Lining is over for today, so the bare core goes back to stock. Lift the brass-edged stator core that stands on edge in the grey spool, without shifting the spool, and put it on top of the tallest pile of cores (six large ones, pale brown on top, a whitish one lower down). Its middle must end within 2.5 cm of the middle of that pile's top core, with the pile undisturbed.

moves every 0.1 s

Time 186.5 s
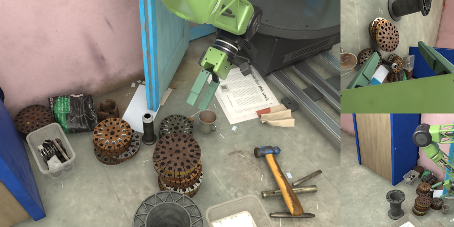C551 R520665392456561434466421449104e502545365

hold
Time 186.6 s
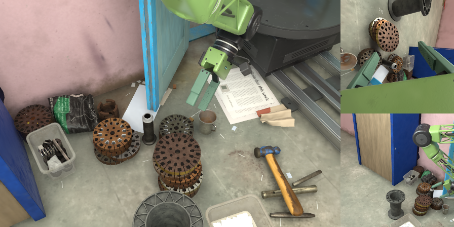C551 R520665392456561434466421449104e502545365

done
